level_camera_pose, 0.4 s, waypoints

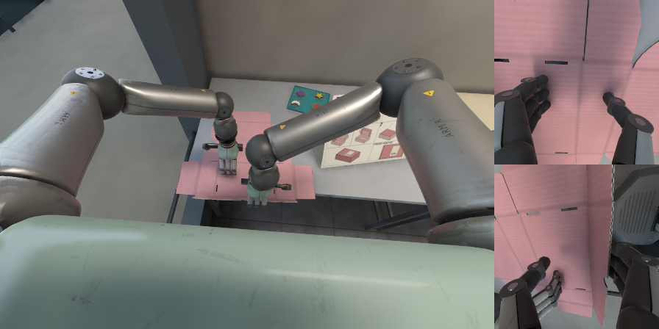R 36 650 248, -2 97 22, -7 22 -97, 87, tips 0 -52 145, 23 52 147, 0 52 147, -23 53 146. L -70 705 390, 0 100 1, 7 -1 100, 85, tips 0 52 145, 23 -52 147, 0 -51 147, -23 -50 147. Base. Head 4 62. Camera 726, 0 88 47, 100 0 0
R509663312498597522493522403087t500500500i500500500m500500500r500500500 L483676347500600501507499600085t500500500i500500500m500500500r500500500 B500500500 E500500

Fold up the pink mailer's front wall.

R510664325501599514493514401085i500499500m500497500r500494501 L483680347500600506507494600084i500503501m500501501r500497501
